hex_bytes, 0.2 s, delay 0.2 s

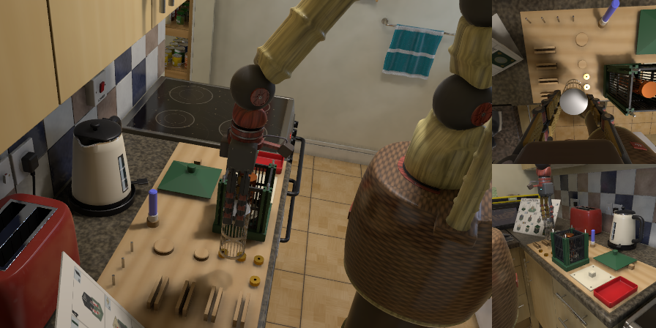R 47 616 789, 0 100 1, 17 -1 99, 56. Camera 1738, 6 54 84, 99 -11 0

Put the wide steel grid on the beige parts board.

8017FA8FA8008008009F4
